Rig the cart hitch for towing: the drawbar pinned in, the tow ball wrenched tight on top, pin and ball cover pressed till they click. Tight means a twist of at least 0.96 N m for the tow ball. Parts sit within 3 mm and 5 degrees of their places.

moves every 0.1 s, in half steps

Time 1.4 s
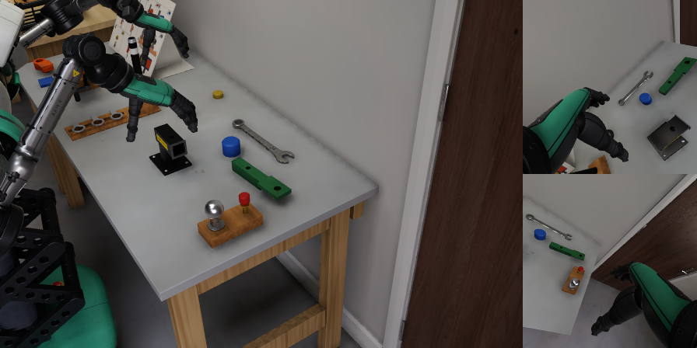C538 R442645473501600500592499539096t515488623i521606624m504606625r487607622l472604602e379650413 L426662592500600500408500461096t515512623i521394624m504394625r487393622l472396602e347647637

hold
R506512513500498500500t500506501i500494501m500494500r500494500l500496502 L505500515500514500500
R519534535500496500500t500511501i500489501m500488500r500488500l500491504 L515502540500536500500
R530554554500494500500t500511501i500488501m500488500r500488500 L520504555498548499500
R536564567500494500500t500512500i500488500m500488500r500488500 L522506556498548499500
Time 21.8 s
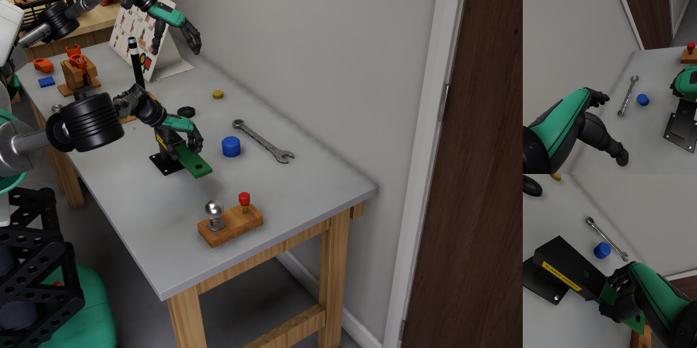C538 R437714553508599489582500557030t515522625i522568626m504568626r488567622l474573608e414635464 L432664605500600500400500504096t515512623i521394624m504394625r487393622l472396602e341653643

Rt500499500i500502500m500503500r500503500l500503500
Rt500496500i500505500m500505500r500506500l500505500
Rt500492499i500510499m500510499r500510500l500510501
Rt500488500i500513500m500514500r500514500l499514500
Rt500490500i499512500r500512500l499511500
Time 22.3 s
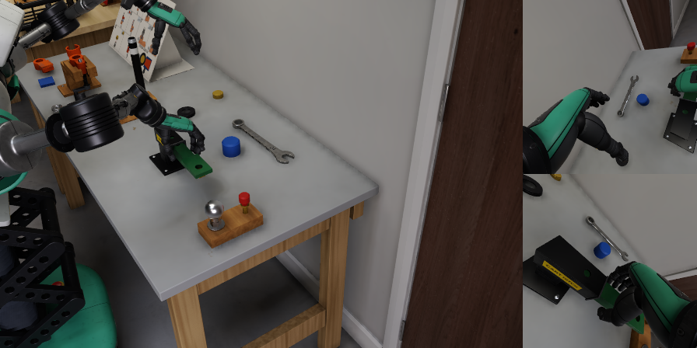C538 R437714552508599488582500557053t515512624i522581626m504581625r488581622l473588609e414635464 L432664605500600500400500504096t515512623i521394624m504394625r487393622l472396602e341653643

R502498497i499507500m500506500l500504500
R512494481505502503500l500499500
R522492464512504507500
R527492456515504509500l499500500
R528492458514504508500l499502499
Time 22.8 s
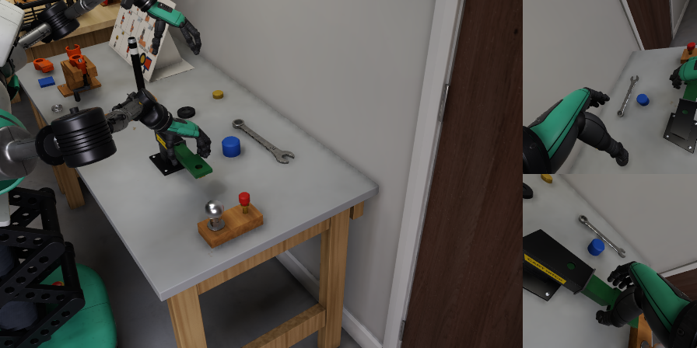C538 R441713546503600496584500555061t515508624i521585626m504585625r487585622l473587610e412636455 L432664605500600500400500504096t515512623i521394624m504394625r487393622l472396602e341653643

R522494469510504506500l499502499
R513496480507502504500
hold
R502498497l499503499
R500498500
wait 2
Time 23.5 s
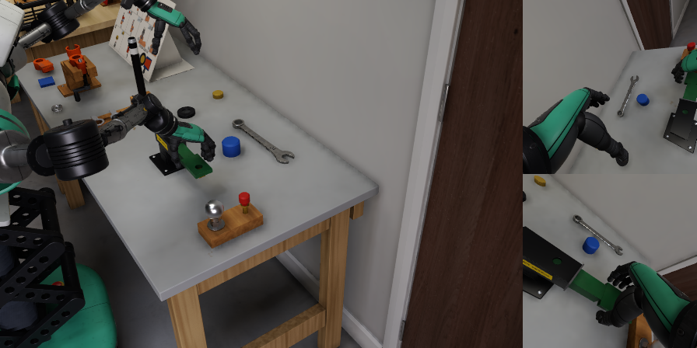C538 R444712542500600500584500554061t515508624i521585626m504585625r487585622l473584611e410638448 L432664605500600500400500504096t515512623i521394624m504394625r487393622l472396602e341653643

Rt500506500i500495500m500494500r500495500l499501499
R500496500t500512500i500490500m500489500r500489500l499495499
R500498500t500512500i500489500m500488500r500488500
R499500497t500506500i500489500m500495500r500493500l500496498
Rt500504499i500498499m500499499r500499499l500494499
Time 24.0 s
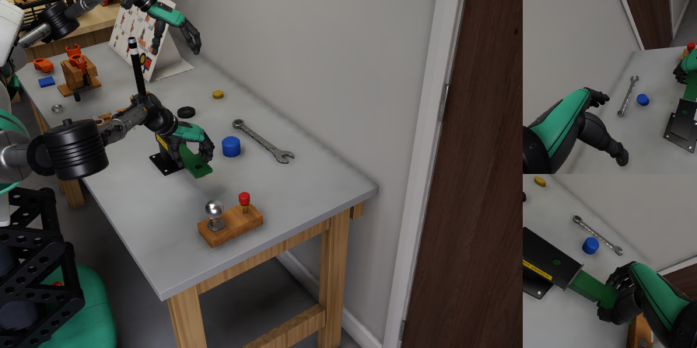C538 R444712542501600500584499554046t515514625i521576626m504576626r487576622l473578609e410638448 L432664606500600500400500504096t515512623i521394624m504394625r487393622l472396602e341653643

R498502499499500502500t501516497i500494498m500496498r500497499
R494502506t501527494i500488497m500493498r500496499
R490500513t502529493i500486497m500492498
R487500518t503529493i500485497m501491498l500499500
R484500523m501490498
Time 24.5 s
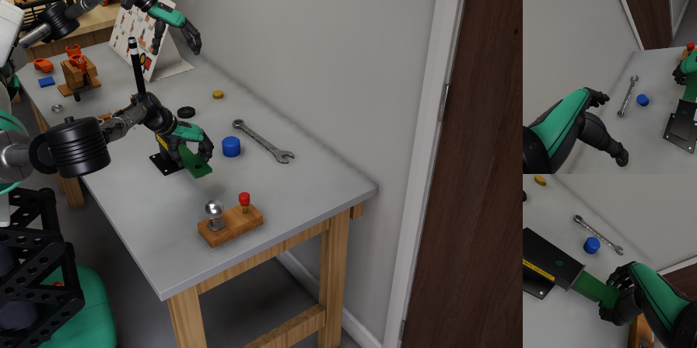C538 R443712543500600500585500553044t512517624i521576625m504576625r487576622l473573609e410638449 L432664605500600500400500504096t515512623i521394624m504394625r487393622l472396602e341653642

R482498526l500499500e508502514
R482500526t507529493
R484500523
R485500521
R487500518
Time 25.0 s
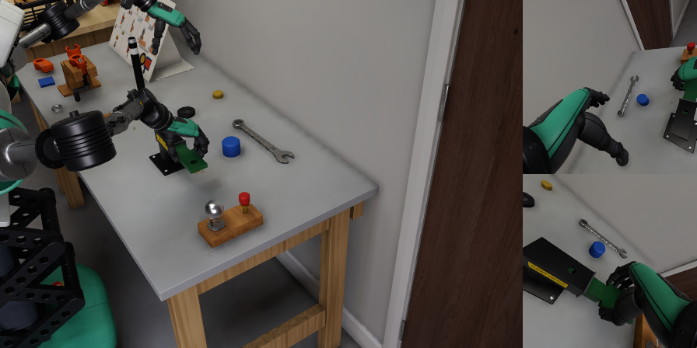C538 R440712548500600499584500554044t513516624i521576625m504576625r487576622l473572609e412638454 L432664605500600500400500504096t515512623i521394624m504394625r487393622l472396602e341653643

R492500514
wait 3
Rt507529493i499485497
hold
hold
R495500504
R494500506
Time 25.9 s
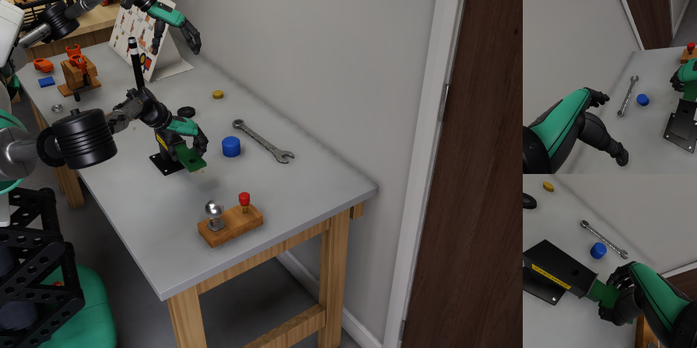C538 R439712549500600500584500554044t514516624i520576625m504576625r487576622l473572609e412637455 L432664605500600500400500504096t515512623i521394624m504394625r487393622l472396602e341653643

hold
R497500505
hold
Rt508530493m500491498
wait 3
Rt504515498i500492499m500495499r500498500
R499502502t499500500i500499500m500499500r500500501
Rt500499500i500501500m500501500r500501500l500501500
Rt501499500i500502500m500502500r500502500l500502500
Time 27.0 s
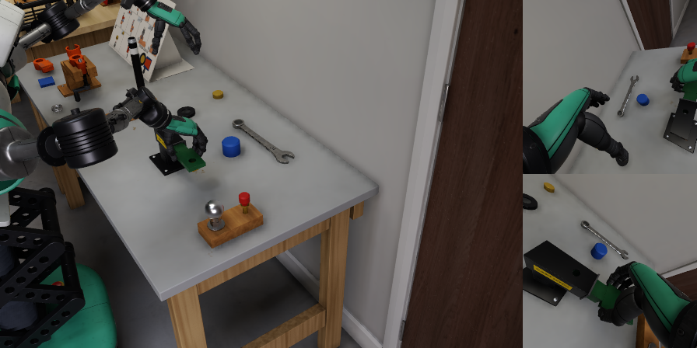C538 R439712550500600500584500554048t513514624i520577625m504577625r487577622l473573609e412637455 L432664606500600500400500504096t515512623i521394624m504394625r487393622l472396602e341653643

Rt501499500i500502500m500503500r500503499l500503500
Rt501498500i500503500m500503500r500503500l500504500
Rt501492500i500508500m500508500r500508500l500513500
R500498500i500509500m500508500r500509500
R501498498
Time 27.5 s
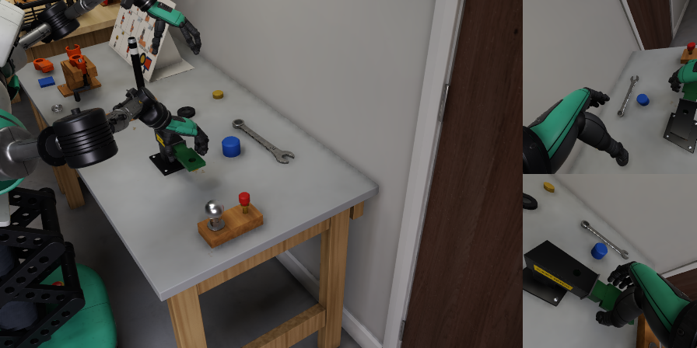C538 R439712550500600500584500554064t515507624i520586625m504586625r487587622l473587609e412637455 L432664605500600500400500504096t515512623i521394624m504394625r488393622l472396602e341653643

R503498499
Rl500502500
Rt500501500
Rt500501500i501500500l500502500
hold
R501490498
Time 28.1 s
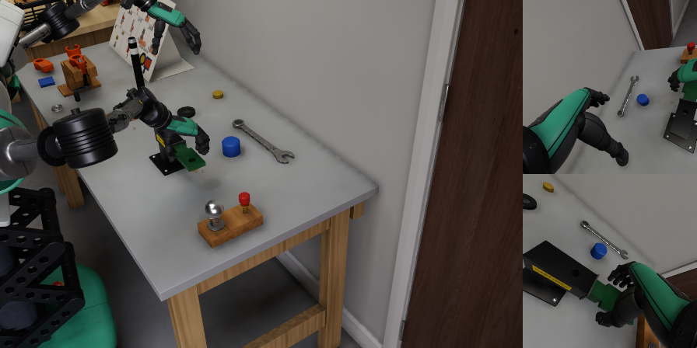C538 R439712550500600500584500554066t515506624i521587625m504587625r487588622l473589609e412637455 L432664605500600500400500504096t515512623i521394624m504394625r487393622l472396602e341653643

R501472498
R508460491500496500500
R518460478500490500500
R536466461500484500500
R552476445500478500500
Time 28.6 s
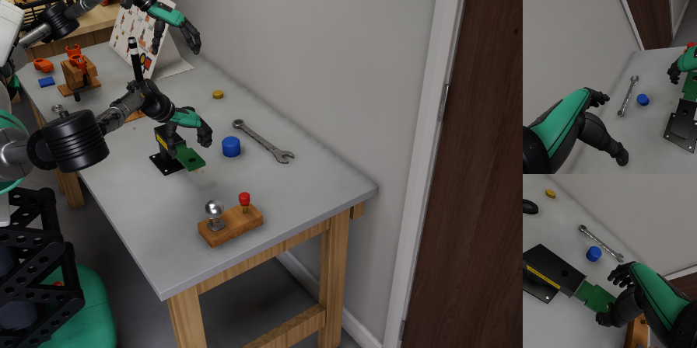C538 R443704545500600500580500560066t515506624i521587625m504587625r487588622l473588609e409636449 L432664606500600500400500504096t515512623i521394624m504394625r487393622l472396602e341653643

R567486429500472500500
R580498415500466500500e477546434
R587506408500462500500
R591510406500460500500
R585510411501462498500
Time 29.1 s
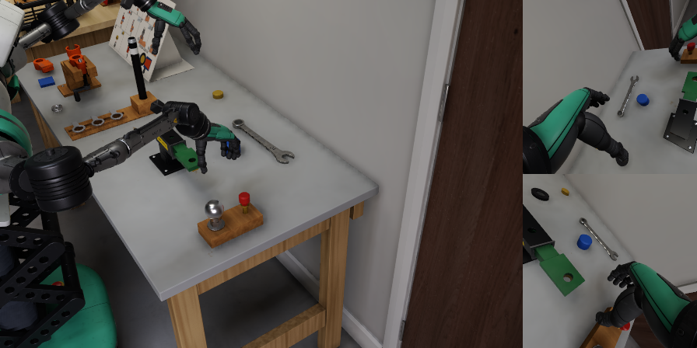C538 R464703524499600500559501581066t515506624i521587625m504587625r487588622l473588609e404645434 L432664605500600500400500504096t515512623i521394624m504394625r487393622l472396602e341653643

R575512419501466498500
R561516434501472498500
R546516451500478500500
R529514468498486499500e508504510
R515512483e506496509
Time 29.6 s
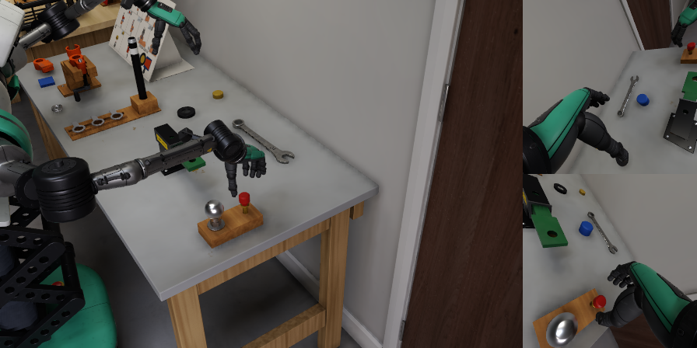C538 R478707508499600500539500592066t515506624i521587625m504587625r487588622l473588609e405650435 L432664605500600500400500504096t515512623i521394624m504394625r487393622l472396602e341653643

R506508494e504498505
hold
R500500500500498500500
R500498500
R497500501500500500500
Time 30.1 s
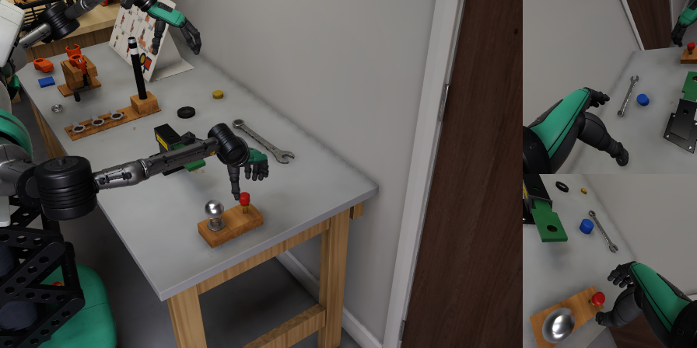C538 R479708507500600500537500593066t515506624i521587625m504587625r487588622l473588609e406650435 L432664605500600500400500504096t515512623i521394624m504394625r487393622l472396602e341653643

R497508501t500506500i500493500m500494500r500495500l499497500
R500524500t500511500i500488500m500489500r500489500l499491500e502498504
R500538500t500504500i500497500m500499500r500493500l499495499e506496509
R500538500t501513499i499494500m500497500r500494500l500495498e502502504
R500530500t500502500i500497500m500496500l500504499
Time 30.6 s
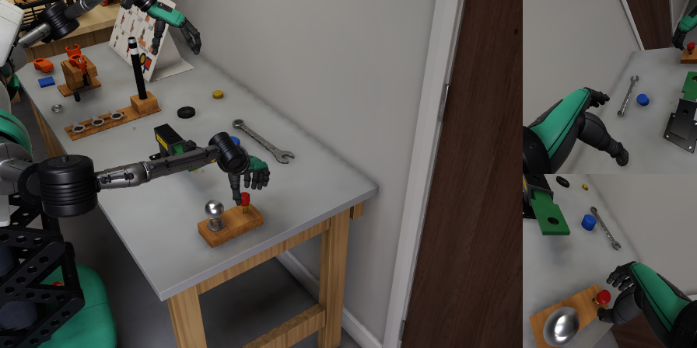C538 R479715507500600500538500593050t515515624i521579625m504581625r487579622l472580609e406650436 L432664605500600500400500504096t515512623i521394624m504394625r487393622l472396602e341653643

R500518500t500503500i500496500r500497500l500498500
R500508500t500504500i500497500m500498500
R498504499t501517497i500492499m500497499
Rt500499500i500501500m500499500
Ri500503500
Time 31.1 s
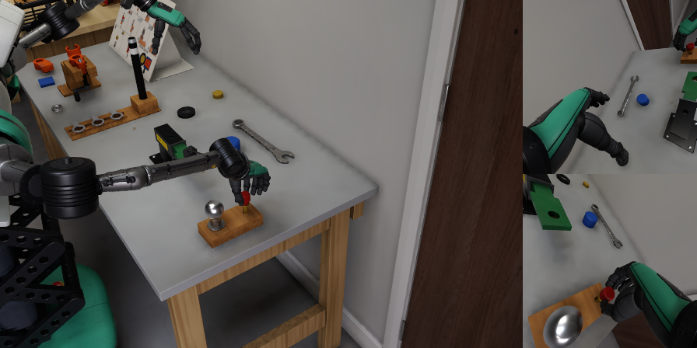C538 R479718507500600500538500593030t516528623i521571625m504575625r487576622l473578609e407651436 L432664605500600500400500504096t515512623i521394624m504394625r487393622l472396602e341653643

hold
hold
R499498502t500506500i500494500m500494500r500494500l500494500
R499496502t500512500i500489500m500489500r500488500l500489500
R500498500t500512500i500489500m500488500r500487500l500488500
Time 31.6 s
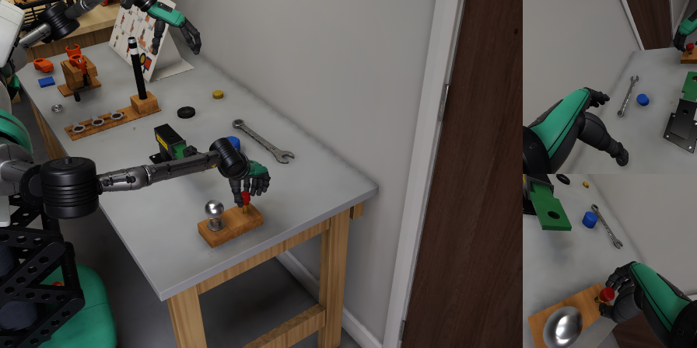C538 R479717508500600500538500593030t515525624i521570625m504570626r487570622l472572609e407651437 L432664605500600500400500504096t515512623i521394624m504394625r487393622l472396602e341653643

R498500499t500502500i500497500m500499500r500494500l500494500
Rt501513496i500494498m501498498r501497500l500496500
Rt504533486i499484494m501493496
Rt507546473i499474489m501487494l500499500
Rt507543475i499472489m500487495
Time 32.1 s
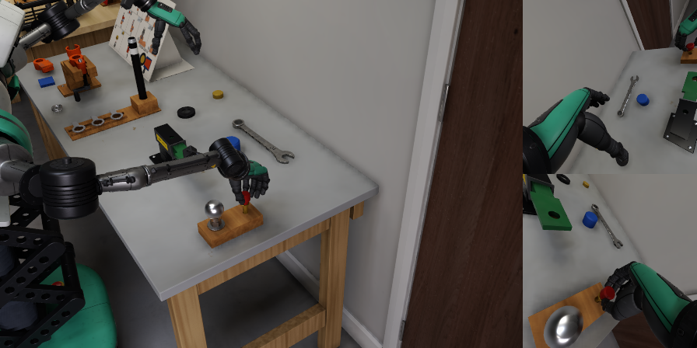C538 R479717507500600500538500593019t515533623i522567625m504565624r488563622l472564609e407651436 L432664605500600500400500504096t515512623i521394624m504394625r487393622l472396602e341653643

Rt507543475i498470487m500485494r500498500l500498500
hold
Rt511542475i491468486m501485494r500496500l500496500
R498496503
R499488502
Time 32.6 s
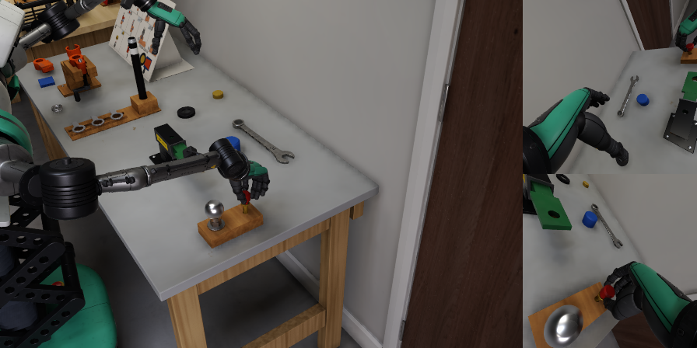C538 R479717507500600500538500593015t512535622i523568626m501562624r488559622l472561609e407651436 L432664605500600500400500504096t515512623i521394624m504394625r487393622l472396602e341653643

R498478503t511539478i497469488m503487495
R500462504t509536481i497470489m503488496
R499446506t506533483i500471490m503491496
R496436507t498528487i503473491m502496498
R494438506t494521491i501476493m501499499
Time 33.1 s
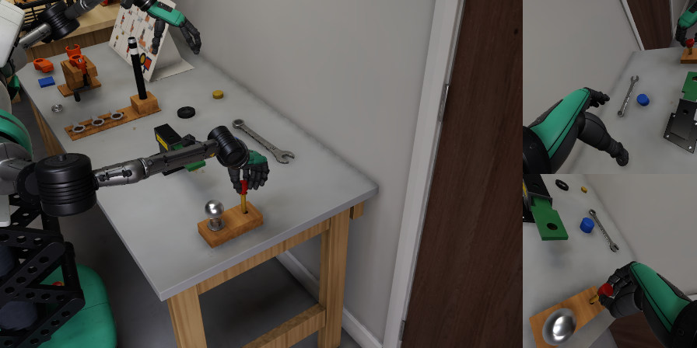C538 R479708508500600500538500593013t523536623i521571627m503558624r488558622l473560609e406648436 L432664606500600500400500504096t515512623i521394624m504394625r487393622l472396602e341653643

R490436513t492513496i500480495m501500500
R481434523t493514495
R464436539t496517493i499475491m501497498
R450442554i498477492m501496498
R440452567t501520492
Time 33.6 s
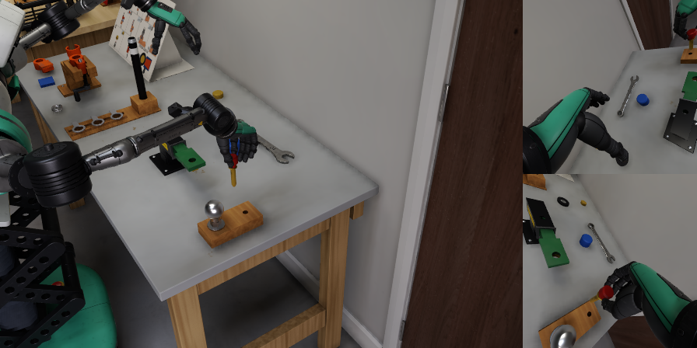C538 R472692516500600500538500593017t514532624i523568626m503561624r488558622l473560609e404642436 L432664605500600500400500504096t515512623i521394624m504394625r487393622l472396602e341653643

R435458575t504532486i497474490m501493497
R432464580t506537481i497471488m501492496
R430468579t506538480i498470487m501491496
R429472581i499468487m502490496r500499500l500499500
R429476581t505537481e507470535
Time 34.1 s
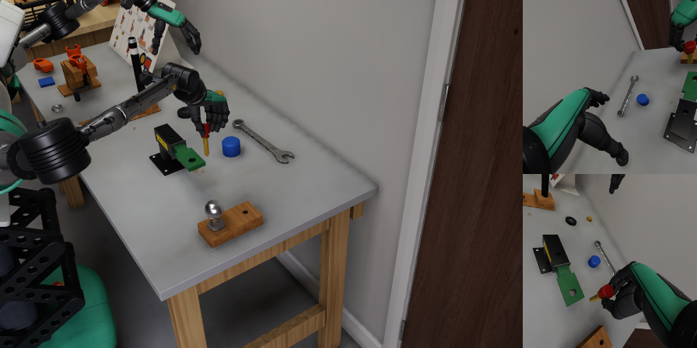C538 R454683536500600500538500593015t516534623i515569625m503560624r488558622l473560609e404633441 L432664605500600500400500504096t515512623i521394624m504394625r487393622l472396602e341653643

R426480582t503536482
R426484582t502534483i502469488m501492497
R429490581t501532485i502473490m500493497
R431498578t502529487i497475491m500496498
R440508567t509519493i491478492m500501500e506478548
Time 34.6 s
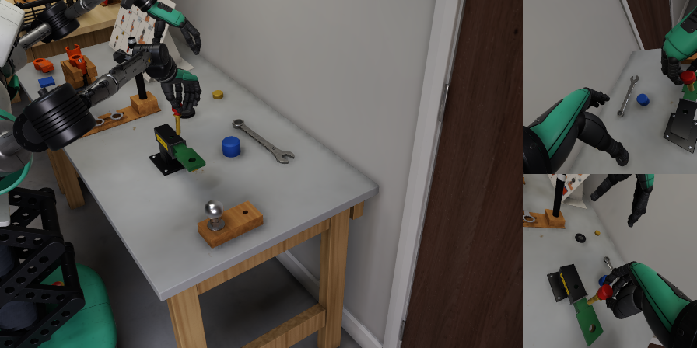C538 R436680558500600500538500593008t508539621i525568626m504556623r488557622l473559609e405623454 L432664605500600500400500504096t515512623i521394624m504394625r487393622l472396602e341653643

R453518553t511513496i495480494m500502501e514500539
R469522535t510511497i496480494m500503502e519518526
R480522521t508510497i497481494m500505502e518522513
R490514508t505510497i498482495m500505502e511516505
R496506502t503510497i499484495m500499499e504506500
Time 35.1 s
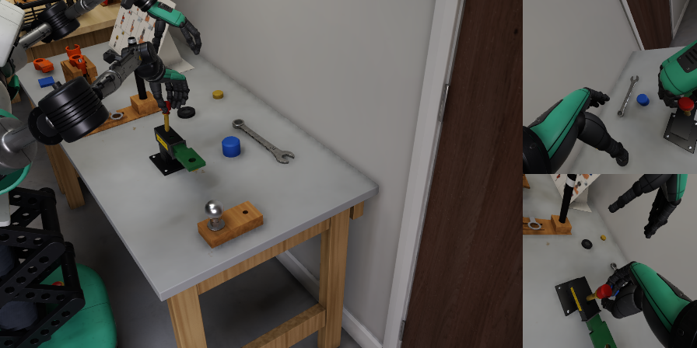C538 R428685566500600500538500593016t516533624i521568626m504560625r488557622l473559609e409626461 L432664605500600500400500504096t515512623i521394624m504394625r487393622l472396602e341653643

R500502500t503515495i499480494m500497499
Rt503520493i499479493m500496498
Rt504523491i499478492m500497498
Rt504523491
Rt504523491i500477492m500497499r500499500l500499500
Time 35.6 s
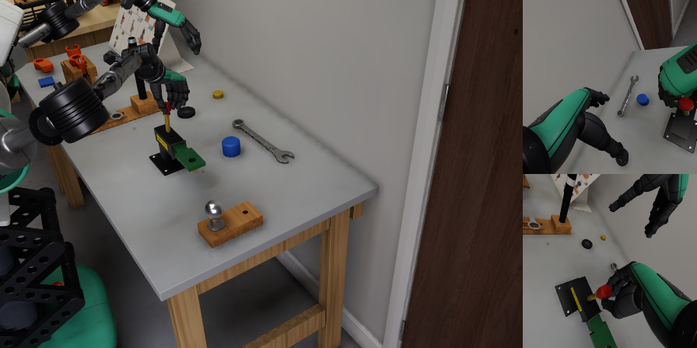C538 R428686567500600500538500593013t515533624i519567626m504556623r488557622l473559609e409626461 L432664605500600500400500504096t515512623i521394624m504394625r487393622l472396602e341653643

Rt504525490i501476491
Rt504526490i500475491
Rt504524490m500499500
R499500497t505521492i499479493m500500501
R501504494502500497500t504519493i501481494m500501501
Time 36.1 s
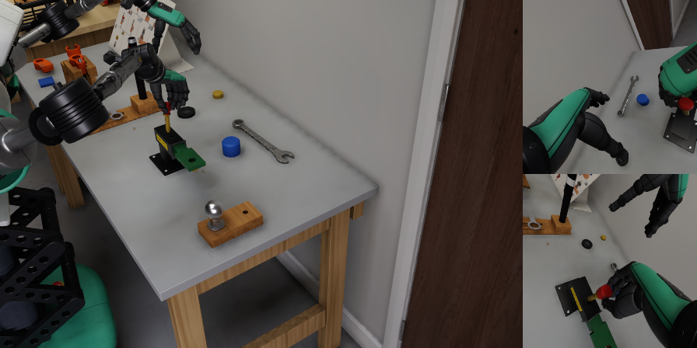C538 R428686566500600500538500593013t515534624i519567626m504555623r488556622l473558609e409626461 L432664605500600500400500504096t515512623i521394624m504394625r487393622l472396602e341653643

R504508490502500492500t504518494
R504512490502500492500t503515495i500482494m500501500
R500514493503500495500t503514496i499483495m500501500
R500516496t503512496
R499516497501500498500i499483495
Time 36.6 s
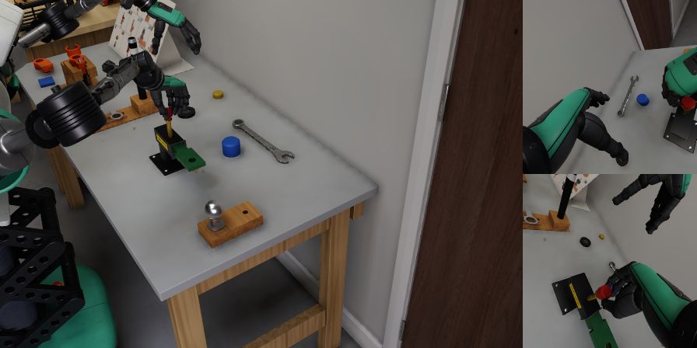C538 R429689565505600502538496592014t515533624i521567626m504556623r488556622l473558609e408626458 L432664605500600500400500504096t515512623i521394624m504394625r487393622l472396602e341653643

R500512500
R500508500t504518494i499482494m500499499
Rt504521493i499480493m500498499
Rt504523492
Rt505524492i499479493
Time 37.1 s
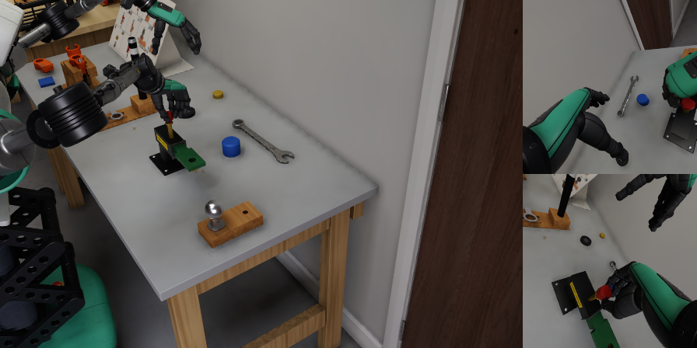C538 R429692565506600502538496593013t514532624i521566626m504555623r488556622l473558609e409627458 L432664605500600500400500504096t515512623i521394624m504394625r487393622l472396602e341653643

Rt505523492m500499500
R500500500t505521493i499480494
R498510499t505517494i499482494
R498520499t504514496i499483495m500500501e509518501
R498524499t504512497i500485496m500501501e512524500
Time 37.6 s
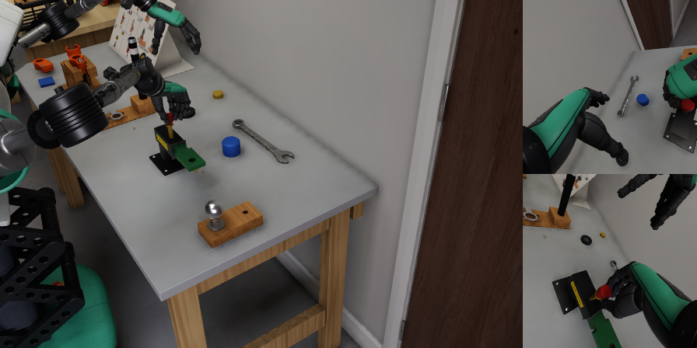C538 R429694565506600502538496592013t515533624i520567626m504555623r488556622l473558609e409628459 L432664605500600500400500504096t515512623i521394624m504394625r487393622l472396602e341653643

R500524500t503510497i500486496m500502500e512524500
R498526499t502508498i500488497m500503501
R498530499t501507498i500489497
R498532499t502509498i500487497
R498532499t502513496i499486496m500499499
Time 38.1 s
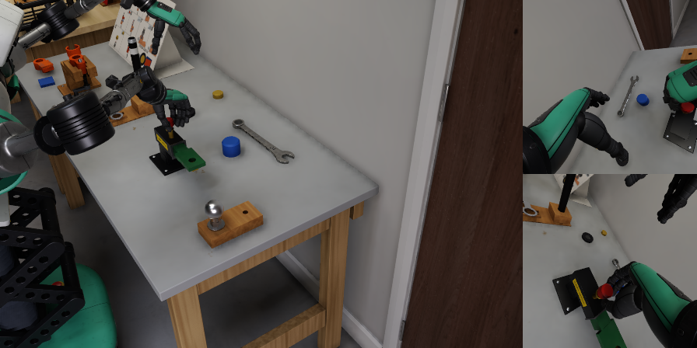C538 R430700565506600503538495592014t515533624i521565626m504558625r488556622l473558609e411632459 L432664605500600500400500504096t515512623i521394624m504394625r487393622l472396602e341653643

R496526500t503513496i499486496
R495522497t502508497i500491497
R494522499t502506498i500489496
R493520500i500489496
R496514500t502505499i500490497m500499500
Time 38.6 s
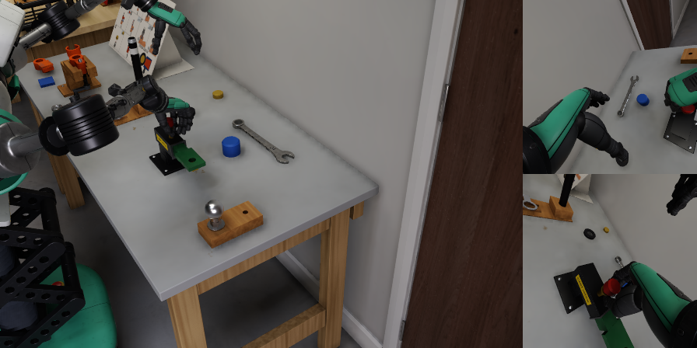C538 R430705565506600503538495592002t515540622i521558624m504557624r488556622l473558609e412633460 L432664605500600500400500504096t515512623i521394624m504394625r487393622l472396602e341653643

R494510499t502507498i500491497
R494508499
Rt501503500i500494498r500499500l500499500
Rt501499501i500495499
Rt501497502i500497500m500501501l500499500
Rt500496501i500499500m500502501
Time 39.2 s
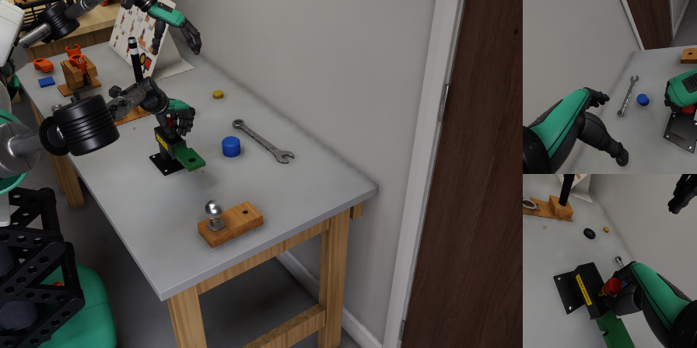C538 R430706565506600503538495592001t515541623i521557624m504556624r488555622l473557609e412634460 L432664605500600500400500504096t515512623i521394624m504394625r487393622l472396602e341653643

Rt500496501
Rt500498500i500501500
R498500499t500495501i500504501m500505501r499505500l499505501
R500498500t500487501i500511501m500512501r500510500l500511501
R502496501t500482501i500514501m500516501r500519500l499514500
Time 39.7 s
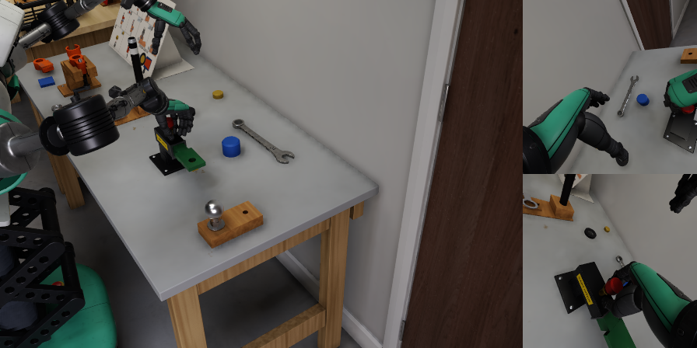C538 R430706565505600502538496592016t515533624i521564625m504563625r487560622l472562610e412634460 L432664605500600500400500504096t515512623i521394624m504394625r487393622l472396602e341653643

R499496502i500512500m500512500l500514499
R496496502499500502500r500510500l500510499
R494496506498500503500
R494498506498500503500
R492498505498500503500l500501500
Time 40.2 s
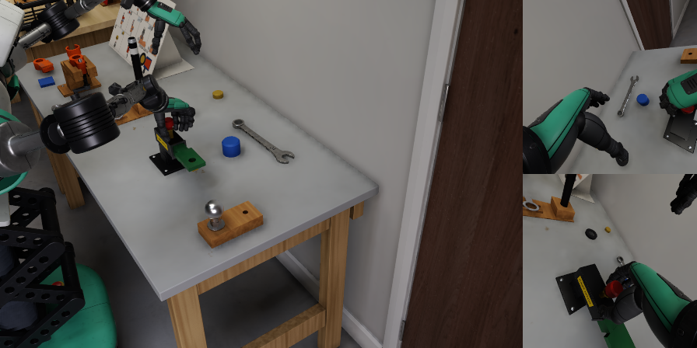C538 R429706566504600501538497592042t515519625i521576625m504575625r488576622l472577609e413633462 L432664605500600500400500504096t515512623i521394624m504394625r487393622l472396602e341653643

R492498505499500506500
R494494506
R495484504498500503500
R496474502
R497470501
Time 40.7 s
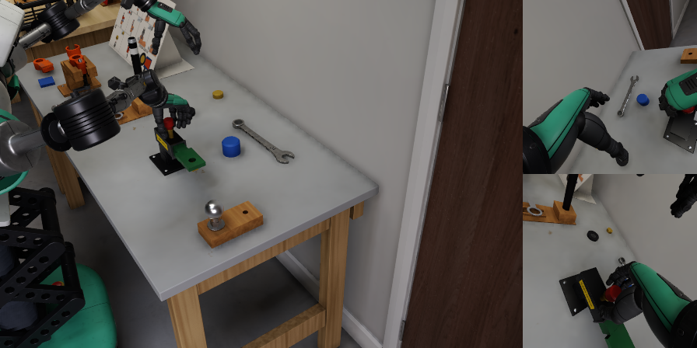C538 R427703567500600500538500593042t515518625i521576625m504575625r488576622l472578609e412632463 L432664605500600500400500504096t515512623i521394624m504394625r487393622l472396602e341653643

R500472500
R500478500
R500486500
hold
hold
